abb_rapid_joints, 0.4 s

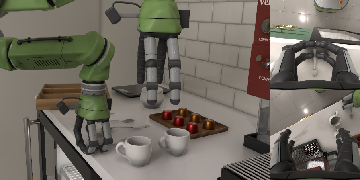R joints 24 13 90 12 116 153 25, 525 -399 212, 0 0 -100, 39 92 0, 126, tips 18 -74 147, 18 74 147, -18 74 147, -18 -74 147. L joints -41 32 25 39 43 -120 -3, 488 -172 -2, -5 -1 -100, -8 100 0, 0, tips 18 7 131, 18 -7 132, -18 -10 131, -18 10 131. Torso joints 786. Camera 219 -867 340, 48 85 -24, 87 -48 2
T_ROB_R: MoveAbsJ [24.3,12.6,89.9,12.3,116.0,152.6,24.8], vmax, fine, tool0;
T_ROB_R: g_MoveTo 126.1;
T_ROB_R: Set_thumb [18.4,-73.8,146.7];
T_ROB_R: Set_index [18.4,73.6,146.7];
T_ROB_R: Set_middle [-18.4,73.6,146.7];
T_ROB_R: Set_ring [-18.4,-73.6,146.7];
T_ROB_L: MoveAbsJ [-41.3,31.8,25.1,38.6,42.8,-119.8,-3.4], vmax, fine, tool0;
T_ROB_L: g_MoveTo 0.0;
T_ROB_L: Set_thumb [18.4,6.7,131.4];
T_ROB_L: Set_index [18.4,-6.6,131.5];
T_ROB_L: Set_middle [-18.4,-10.1,130.6];
T_ROB_L: Set_ring [-18.4,10.1,130.5];
Set_torso [786.3];

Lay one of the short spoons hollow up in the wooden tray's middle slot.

T_ROB_R: MoveAbsJ [24.3,12.2,90.1,12.5,116.1,152.6,24.8], vmax, fine, tool0;
T_ROB_L: MoveAbsJ [-41.1,30.8,27.8,41.4,48.0,-127.7,1.0], vmax, fine, tool0;
T_ROB_L: Set_thumb [18.4,7.5,130.0];
T_ROB_L: Set_index [18.4,-4.8,128.3];
T_ROB_L: Set_middle [-18.4,-7.0,128.9];
T_ROB_L: Set_ring [-18.4,7.1,128.9];
Set_torso [787.3];
